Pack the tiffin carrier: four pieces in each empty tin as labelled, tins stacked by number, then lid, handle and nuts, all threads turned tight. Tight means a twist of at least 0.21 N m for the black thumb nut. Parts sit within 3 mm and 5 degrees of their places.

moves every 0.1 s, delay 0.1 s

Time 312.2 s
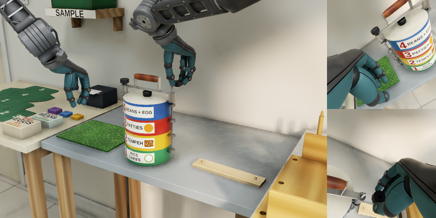C519 R508561498499600499578501563022t514527625i524564626m506564625r490542560e549488418 L436577498500600499447499415016t515469624i524438625m506438625r490460566e369485537

R496500507500500500500
R499500501
hold
hold
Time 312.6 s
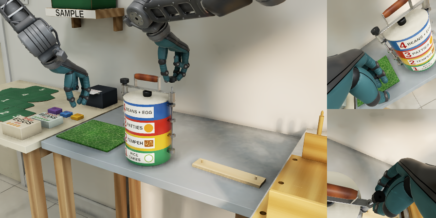C519 R505560502500600499578501563022t514527625i524564626m506564625r490542560e545491420 L436577498500600499447499415016t515469624i524438625m506438625r490460566e369485537

R501506500
R501512500
R501512500
R500508500
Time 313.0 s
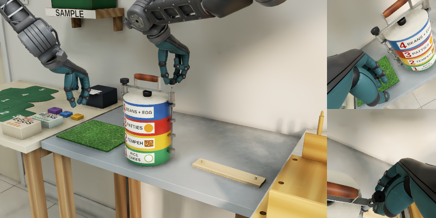C519 R505562502500600499578501563022t514527625i524564626m506564625r490542560e545491421 L436577498500600499447499415016t515469624i524438625m506438625r490460566e369485537

R500506500
R500506500
R500506500
R500506500
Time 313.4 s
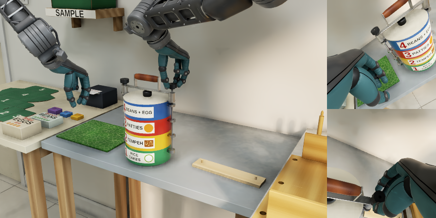C519 R505565502500600499578501563022t514527625i524564626m506564625r490542560e545492421 L436577498500600499447499415016t515469624i524438625m506438625r490460566e369485537

R500505500
R500504500
hold
hold
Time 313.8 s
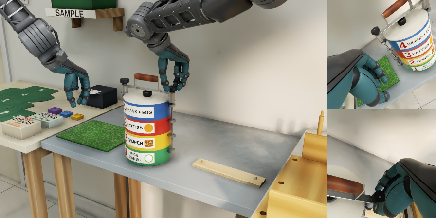C519 R505567502500600500578501563022t514527625i524564626m506564625r490542560e544492422 L436577498500600499447499415016t515469624i524438625m506438625r490460566e369485537

Rt500505499i499496499m500499500 Lt500506500i500494500m500494500
Rt500502500i500499500m500499500 Lt500509500i500491500m500491500
Rt500499500i500501500m500501500 Lm500492500
Rt500497500i500503500m500503500
Rt500495500i500505500m500506500
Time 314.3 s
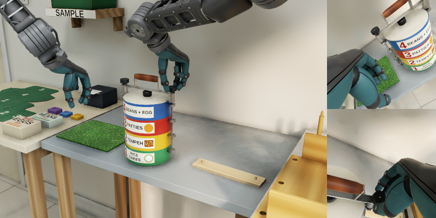C519 R505567502500600500578501563023t514526625i524564626m506564625r490542560e544492422 L436577498500600499447499415031t515476625i524430625m506430625r490460566e369485537

Rt501495499i500508499m500506500r500499503
Rt501499499i500505499r500499505
Rt501501500r500499505
hold
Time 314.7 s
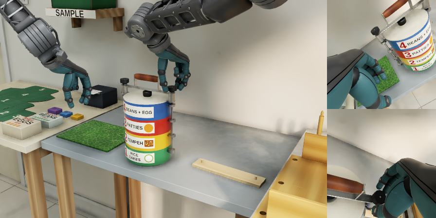C519 R505567502500600499578501563035t514521624i524571625m506570625r490541562e544492422 L436577498500600499447499415033t515477624i524429625m506429625r490460566e369485537

Ri500499500r500500502
hold
R500499500
R500498500
R500498500500494499500
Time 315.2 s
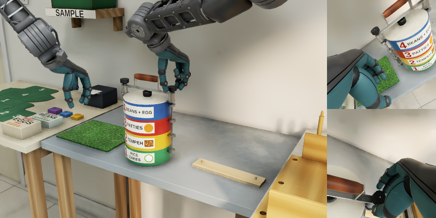C519 R505567503500600500578501563033t515523625i524571625m506571625r490540566e544492422 L436577498500600499447499415033t515477624i524429625m506429625r490460566e369485537

R500499499501487499500e518499502 L501499501500499500500
R500499499501479499500 L505492503501494500500
R500498500501474499500 L510484508502489499500
R500497500502471499500 L519478514502483499500
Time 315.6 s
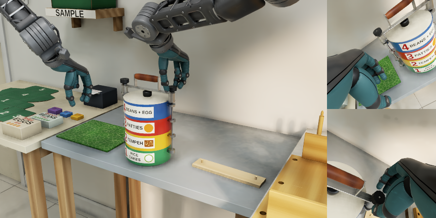C519 R505567502501600501562499578033t515523625i524571625m506571625r490540566e551492422 L437575499500600500451500413033t515477624i524429625m506429625r490460566e369485536

R500498499502470499500 L527477523503478499500
R501498499502470499500 L534476527504476499500
R501499499502470500500 L536477529504476499500
R501500500502470500500 L537478530504476500500
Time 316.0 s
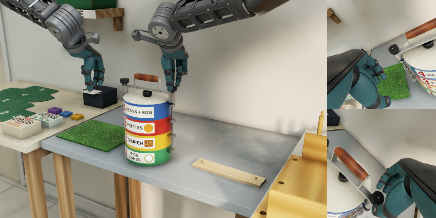C519 R505566502502600504524496597033t515523625i524571625m506571625r490540566e565488423 L449565508501600505480505402033t515478624i524429625m506429625r490460566e371487530

R501500500502470500500 L537479531504476500500e527518476
R500500499502470501500 L535483528504476500500e530517472
R501500499502470501500 L531488526504478500500e531511465
R501502499502470501500 L521497517503482501500e526506468
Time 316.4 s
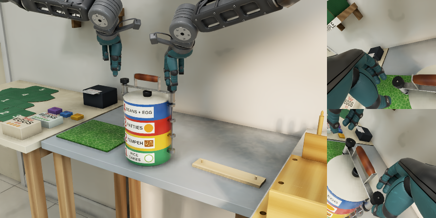C519 R505566502499600507481493598033t515523625i524571625m506571625r490540566e579483428 L464558521499600510515510402033t515478624i524429625m506429625r490460566e381493520

R500502500502470502500 L511503510502487501500e519502476
R501503501502472502500 L504504505e509500487
R501503501502474502500 L501502501501498500500
R501503500501479501500
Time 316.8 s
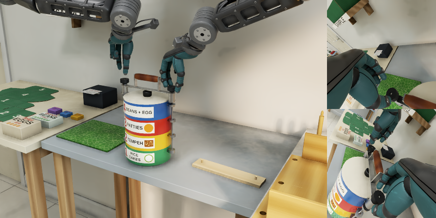C519 R506567502494599509443489581033t515523625i524571625m506571625r490540566e590479435 L468558525496599511529512405033t515478624i524429625m506429625r490460566e389494509

R501502501501485501500
hold
R500501500500497500500
hold
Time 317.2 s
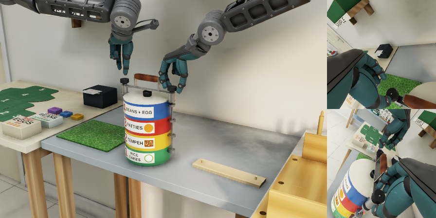C519 R506567502491599509430487570033t515523625i524571625m506571625r490540566e595477442 L468558525496599512530513405033t515478624i524429625m506429625r490460566e389494509

hold
Rt500502499 L500505500t500499500i499501500m500501500
R499500499t500501500m500499500 L500511500
L501515500i500501500
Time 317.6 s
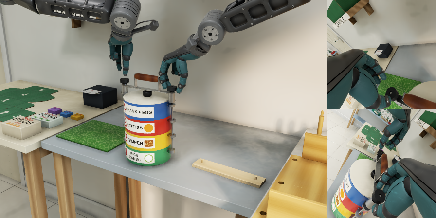C519 R506567502491599509429487569032t515524624i524571625m506571625r490540566e596478442 L468559525496599512530513405033t515477624i524429625m506429625r490460566e389495509

L501516500
L500515500
L500512500
L500507500
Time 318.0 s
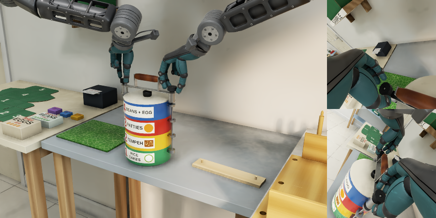C519 R506567502491599509429487569032t515524625i524571625m506570625r490540566e595478442 L468566525496599512530513405032t515477624i524430625m506430625r490460566e391496509

hold
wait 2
Rt500505500i500496500m500496500 Lt500495500i500505500m500505500
hold
Rt500505500i500496500m500496500 Lt500495500i500505500m500505500
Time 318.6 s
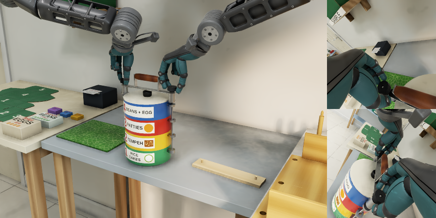C519 R506567502491599509429487569030t515525625i524570625m506569625r490540566e595478442 L468567525496599512530513405029t515476624i524431626m506431625r490460566e392496509

Rt500501500i499500500m500501500 Lt500496499i499502499m500501499
Rt501514496i499494498m500495498r500500499 Lt501485496i499507498m500506498r500499498
Rt503527490i498488496m500489495r500500497 Lt503476491i498512496m500511495r500500497
R500500500500507500500t504532486i498484495m500485494e496501496 L499500500500507500500t503475491i498513496m499512495r500500497
R499500501500519500500t504529488r500500497 L499500500500519500500i498514496m499512495r500500497
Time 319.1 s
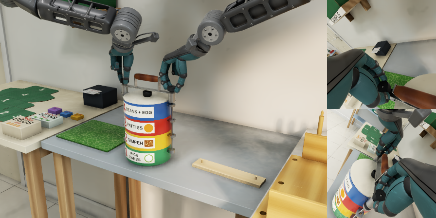C519 R506568502491599509429488570020t515531624i523566625m506565624r490540564e595478442 L468567525496599512529513405019t515469624i524434625m506435625r490460564e392496509

R498499501500528500500r500500497 L499499501500528500500t502477492r500500497
R498499500500531500500t503527489m499487495r500500497 L499499500500531499500t501479492i498513496m500510496r500500497
R498500500501539500500t503525490i498487496m499488495r500500497e463511471 L499500501500539499500t501481494i498512497m500509497r500500497
R498500500501550500500t502523492i499489497m499490496r500501497 L499500501500550500500t501482494i499510497m500508497r500499497
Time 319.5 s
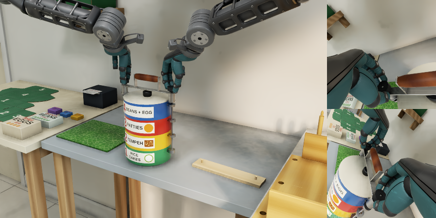C519 R505568502496599511469488594019t515531624i524566625m506565624r490540560e583480430 L468567525503599512482513403019t515470624i523435625m505436625r490460559e380494524

R497500501501559500500t502520493i499490497m500491497 L498500502500558500500t501484495m500508497e468483574
R498500502501562500500t502518494m500492497r500501498 L499500502500561500500t501486496i499509498m500507498r500499498
R498500502501562499500t502517495i498492498r500501498 L499500502500561499500t501487496i499507498m501506498r500499499
R499500502500562499500t503517495m500493498e415520496 L499500502499561499500t501487496r500499499
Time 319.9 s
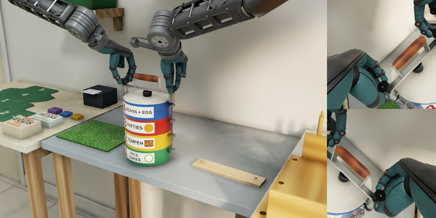C519 R505568502504599511541488590020t514530624i524565625m506565624r490542557e563487422 L468567525510599508420513441020t515470624i524435625m506436625r490458557e371488547

R499500502500555499500i499493498r499501499 L499500502499554500500t501489497m500505498r500499499
R499500501500545499500t503517495 L500500501499543500500t501490497i499507498
R500500500499537499500m500493497 L501500500499535500500t500490497
R500500501499532500500 L501500500499532500500t500488497i498508498m500506498
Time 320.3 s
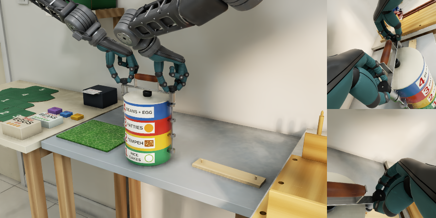C519 R505568502511599505591487540020t515530624i524566625m506565625r489543556e533493422 L467567525513599499401513508020t515470624i524435625m506435625r490457556e370479570

R500500500500521500500 L501500500499521499500t500487496
L500500500500509499500t501486496m500507497
hold
Lt500487496
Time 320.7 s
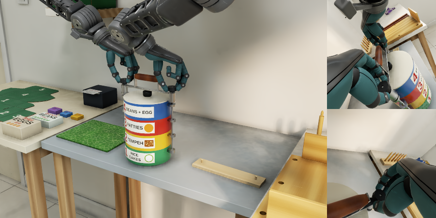C519 R505568502512599502598487517020t515530624i524566625m506565625r489543556e521494425 L467567525513599495406514532020t515470624i524435625m506435625r490457556e374477581

Rt501514496i498493498m500494498 Lt500489497i499507498m500505498
R500500500499497500500t500505498i499497499m500498499 L500500499499497500500t500496499i500503499m500502499
R500500500499493500500t500499500i500501500m500501500 L500500499500493501500t500501500i500499500m500499500
R501498499500480500500t500497500i501503500m500503500e528499493 L500496499500480502500t500503500i500497500m500497500
R501495499501467500500t500496500i501504500m500504500 L501491498500467503500t500504500i500496500m500496500
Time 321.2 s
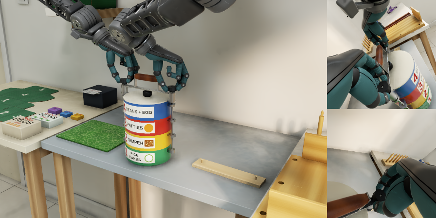C519 R505568502512599502597488522022t516529624i524567625m506566625r489543556e522494424 L467567525513599496405514528022t515471624i524434625m506434625r490457556e373477579

R501494498500458500500i500502500 L501489498500457504500e488509457
R501495499500450500500t500499500i500499500m500501500 L502489500500449504500i500498500r500500501e495516451
R502496500500444500500t500498500i499499500r500498504 L502491501500443503500r500501505e501522441
R503498498500441500500i499500500r501497506 L502495499500440502500t501501500r500503506e508525431
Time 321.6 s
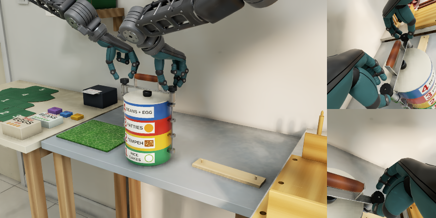C519 R505566502509599508570488570029t515525624i525569625m506569625r489543556e544491420 L467563525508600501404508472029t514475624i524430625m506431625r490457556e368481562

R503500499500440501500m500501500r501498507 L502499499500439501500r500502507e517524426
R503502501500440501500i500501500r500500506 L501503500502439500500r500501505
R502503501500442501500r500500504 L501506499503442500500
R501503501500452501500 L501508499504451500500r500500502
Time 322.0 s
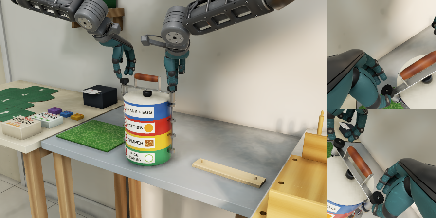C519 R505565502500599512493488599031t515524624i524569625m506570625r490540564e576482425 L468563525503600505458506409030t515476624i524430626m506431625r490460564e374490533

R501503502500461501500 L501509499504460500500e535512456
R500505502500466501500 L501509500504465501500
R501504502500474501500 L501507500503474501500
R501502501500487501500 L501504500502487501500
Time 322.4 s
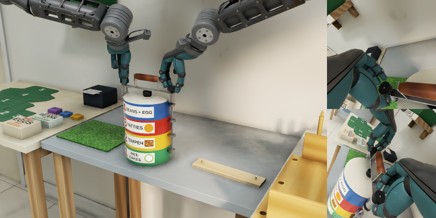C519 R505567502492599510437488577031t515524624i524570625m506570625r490540566e592478437 L468566525499599511519511402030t515476624i524430626m506431625r490460566e388495513

L499501500
hold
hold
hold
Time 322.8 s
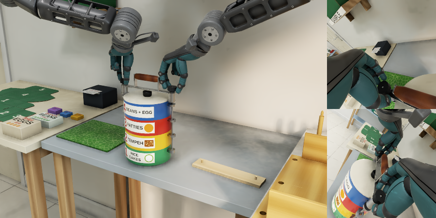C519 R506567502491599509429487569031t515524624i524570625m506570625r490540566e595478442 L468567525496599512530513405030t515476624i524430626m506431625r490460566e392496509

Rt500504500i500496500m500496500 Lt500496500i500506500m500504500
hold
Li500505500m500504500
Rt500503500i500497500m501497500 Lt500499500i500501499m501500500
Rt501512497i499495499m500495499r500500499 Lt501488497i499507498m500505498r500500499
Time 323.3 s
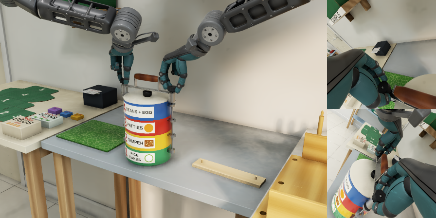C519 R506567502490599509429487569023t515528624i524566625m506566625r490540566e595478442 L468567525496599512530513405023t515473624i524435625m506434625r490460566e391496509

Rt502527490i498488496m500489495r500500497 Lt502478493i498512496m500510496r500500497
R500500500499502500500t504535484i497483493m499484492 L500500500500502500500t502477492i498513496m499511495
R500500500499513500500t503531486i498484494m499486493r500500497e489502485 L499500500500513500500i498513496m499511496r500500497
R499500500500526500500t503530488i498483495m499485494r500500497e478504473 L499500500500526500500t502479493r500500497
R498499500501533500500t503528489i498484495m500486495 L498500500500533500500t502481494i498512497m500510497
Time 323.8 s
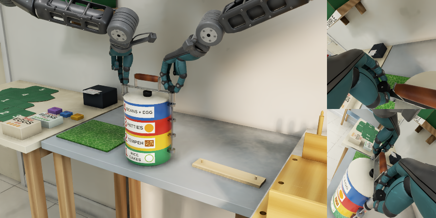C519 R506568502492599509443488581018t515531623i524564625m505565624r490540561e591478436 L468567525499599512512512401019t516470624i524436625m505436624r490460562e387495514

R499499500501539500500t503525491i498487496m500488496r500500497e464509469 L499500501500539500500m501508497r500500497
R498500500500549500500t503521493i498490497m500490497 L498500501500549500500t501483495i498510497m501507497
R498500501501558499500t503517495i498492498m500492497r500501497 L498500501500557499500t500485495i499509497r500499497
R498500501501561499500t503514496i498493498m500494497e428524478 L498500502500561499500t500485496m500506498e472478577
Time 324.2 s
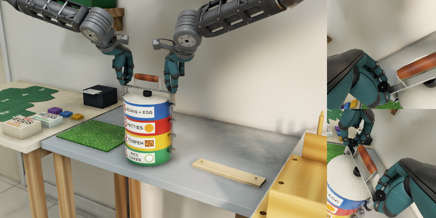C519 R505568502498599512494488599019t514530624i524564625m506565625r490540559e579482427 L468567525505599511457512410019t516471624i524436625m506436625r490460559e377493529

R498500501500562499500t503512497i499494499m500495498 L499501502500561500500t500486496r500499498
R499500502500562499500t502511497i499494498r500501499 L499501502500561500500i498508498r500499499
R499500501500557499500t502513496 L499500502499556500500t500486496r500499499
R499500501500546499500r500501499 L500500502499546500500r500499499e505483551
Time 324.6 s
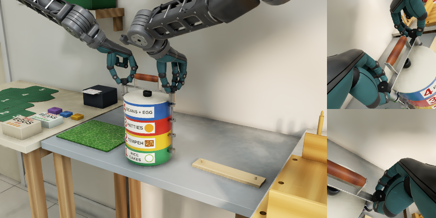C519 R505567502509599509573488568020t515529624i524564625m506565625r490542557e547491420 L468567525512599504404513475020t516470624i524435626m506436625r490458557e369483559

R499500501499537500500t502515496m500494498r500502499 L500501502499537499500t500488496r500499499
R500500501499533500500t503518495i498491498m500492497e458506513 L500501501499533500500t500489497
R500500500500523500500t503519494i498491497 L501500501499523500500e512496526
R500500500500511499500t502519494i498489497m500491497 L501500501499511500500
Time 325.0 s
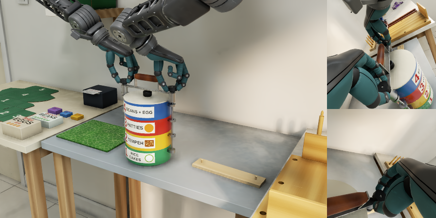C519 R505568503512599502597488522020t515530624i524565625m506564625r490544555e524494424 L468567525513599496405514527020t516470624i524435626m506435625r490457555e372478577

Ri499490497 Lt499488496
Rt502518495m500492497
Rt501516496i499492498m500493498 Lt499489497i499508498m500506498
R500500500500497500500t500507498i499496499m500497499 L500500500500497500500t500495499i500503499m500503499
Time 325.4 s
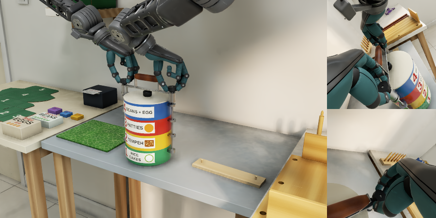C519 R505568503513599502598487517020t516529624i524564625m506564625r490544555e521494425 L468567525513599495406514532020t516471624i524435626m506436625r490457555e374477580

R500500500500494500500t500499500i499500500m500501500 L500500500500494500500t500501500i500499500m500499500
R500498500500481500500t500497500i500503500m500502500 L500496499501482503500t500502500i500497500m500497500e490503480
R501496499500466500500t500496500i500504500m500504500 L501490499501467506500t500504500i499496500m500496500e487507467
R501494498500455500500 L502486498500456506500e489511457
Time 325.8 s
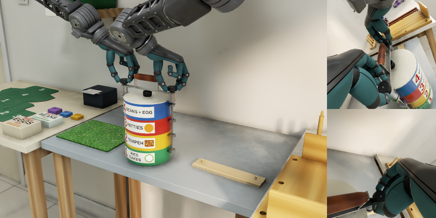C519 R505567503512599504593487535025t516527624i524567625m506567625r490544555e525494424 L467566525511599497402511515025t516473624i524432626m506433625r490457555e372478576

R501495499500448500500 L502486499499448506500t500502500i500497500m500498500r500501502e494516449
R502496500500444500500i500501500m500502500r500498504 L502489500499442505500r500501505e501521440
R503498499500441501500t499499500r500497506 L502494499499440503500t500501501i500499500r500503506e508524433
R502500499500440501500i500501500r500497507 L501499499501440501500r500502506e516524429
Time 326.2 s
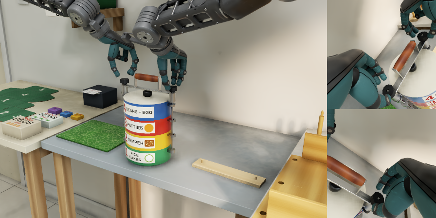C519 R505565502506599511544487589030t516525624i524569625m506569625r490542558e553489420 L468561525503600500418502443030t516475624i524429626m506430625r490458559e369484556

R502502500500440501500r500499506 L501504499503439500500r500501505
R502503500500443501500r500500504 L501508498505442499500r500500504
R503503501500452501500 L501510498506451499500i500501500
R501503502500461501500r500500501 L501511499506461500500e535513456
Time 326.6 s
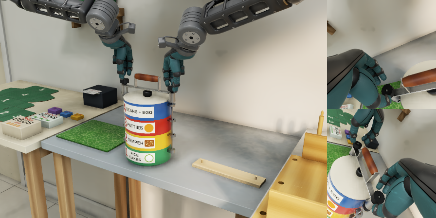C519 R506566502496599511464488593031t515524624i524570625m506570625r490540565e582480428 L468563525501600505487506401031t516476625i523429626m506430625r490460565e377492527

R500505502500466501500 L501511499505466501500
R501504502500474501500r500500501 L502509499504474501500
R501502502499487501500e511499516 L501505499502487501500t499500500
hold
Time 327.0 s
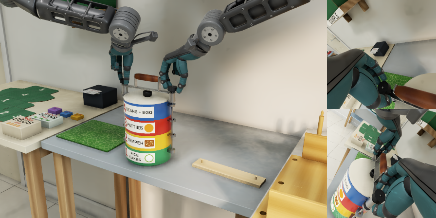C519 R506567502491599509429487569031t515524624i524570625m506570625r490540566e595478441 L469567525497599512530512405031t516476625i523430626m506430625r490460566e390496511

hold
R500500500500500500500
Rt500505500i500495500m500495500 Lt500494500i500506500m500505500
R500500500
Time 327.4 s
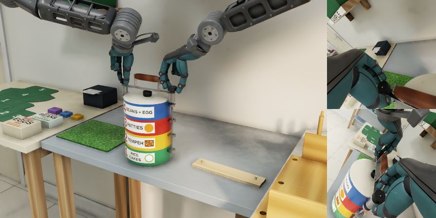C519 R506567502490599508429487569031t515524624i524570625m506570625r490540566e595478442 L468567525496599512530512405030t515476625i523430626m506430625r490460566e392496510

Ri500495500m500495500 Lm500505500
Rt500506499i499497499m500497499 Lt501492498i500504499m500502499r500500499
Rt502520494i498490497m500492496r500500497 Lt502485495i499507497m500505497r500500497
Rt503531488i498485495m500486494 Li499508497
R500500500500507500500t503527489i498486495m500488494r500500497e495501492 L500500500500507500500t501487496i499508498m500506498r500500497
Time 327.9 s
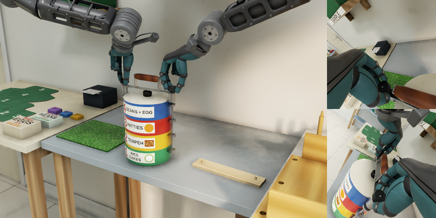C519 R506568502490599508429487569021t515529624i524565625m506565625r490540565e595478442 L468567525496599512530512405021t515471624i524435626m506435625r490460565e392496510

R499500500500520500500t502525490i498485495m499487495r500500497e485503480 L499499500500520500500t502483495i499510497m499508497r500500497
R498500500501530500500t502523492i498486496m499488496r500500497e475505471 L498499500500530500500t502480494i498512497m499509497
R498499500501535500500t502520494i498489497m500490497r500500497 L498499500500535500500t502481494i498511497r500500497
R498500500500544500500t503518494i498490497m500491497r500500497 L499500501500544500500t501482494m500507497
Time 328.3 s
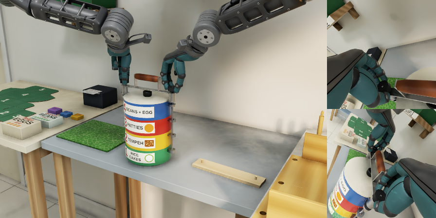C519 R506568502493599510447488584019t514530624i524564625m506564625r490541561e590479435 L468567525499599512506512401019t516470624i524435625m506436625r490460561e386496517

R497500501500554500500t503515496i498492498m500493497e444519470 L498500501500554499500t500484495i499510497m500507498r500499497
R497500501501560499500t503512497i499494498m500495498r500501497 L498499502500560499500t500485496i499509497m501506498
R498500501501562499500t503511497 L499500502500561500500t500486496e477476576
R498500501500562499500t503510498i499496499m500496499 L499500502500561500500t500487496i499508498m500505498r500499499
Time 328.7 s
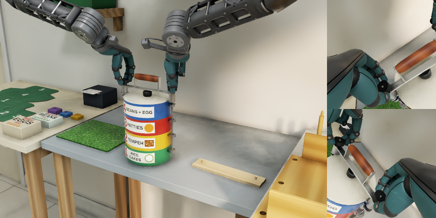C519 R505568502501599512515488598020t514529624i524564625m506564625r490541558e568485423 L468567525508599510439513422020t515470624i524435625m506436625r490459557e373490541

R498500502500561500500r500501499 L499500502499560500500i499507498
R498500501500552499500t503511497i499495499m500495498r500502499e428514506 L499499501499551499500t500488497m500504498r500499499
R499500501500542499500 L500499501499541499500t500489497r500499499
R499500501499536500500 L501500501499535500500m500506498
